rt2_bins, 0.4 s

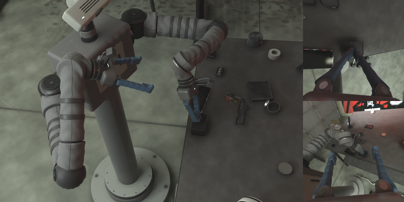R 348 -62 349, 47 73 -49, 82 -57 -7, 124. L 485 64 57, 36 -14 -92, 19 -96 22, 0. Camera 947 -662 1199, -45 47 -76, 79 61 -10

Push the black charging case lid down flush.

0 128 128 128 128 128 128 0 103 138 186 129 131 130 173
